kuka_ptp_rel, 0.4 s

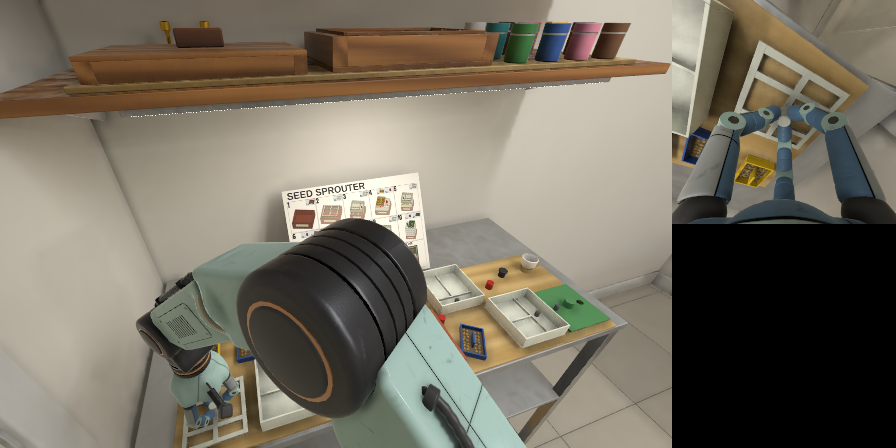R joints -38 33 92 -8 47 -48, 408 333 36, 1 0 -100, -2 100 0, 11, tips 0 -12 146, 11 6 146, -12 8 146. Torso joints 235. Base. Head -16 34. Camera 60 186 662, 80 -23 -56, -28 -96 0

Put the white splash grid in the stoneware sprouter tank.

PTP_REL {A1 -0.07, A2 -0.57, A3 -0.09, A4 0.08, A5 0.66, A6 -0.06}
GRIP(0.0)
